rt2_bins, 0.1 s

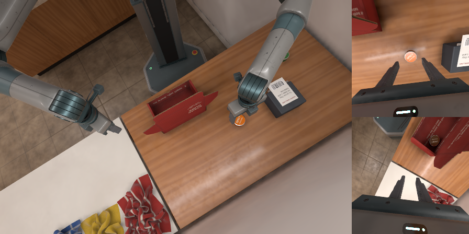R 605 -313 222, 0 0 -100, 81 59 0, 38. L 698 193 96, 7 1 -100, -20 98 0, 80. Base. Camera 869 -17 922, -30 -7 -95, 29 94 -16

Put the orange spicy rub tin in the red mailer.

0 128 128 128 128 128 128 179 128 128 121 128 128 128 96 128 128 128
